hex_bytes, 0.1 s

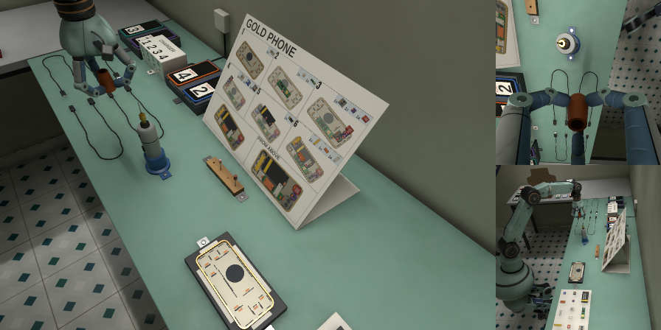R -288 367 539, 0 100 1, -98 0 -19, 24, tips 0 -21 131, 17 9 132, -17 9 132. Base. Camera 561, 1 75 66, 100 -1 0

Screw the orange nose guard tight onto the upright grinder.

8B37887B67FF7F75A0F03800800800800800800800800800800800800
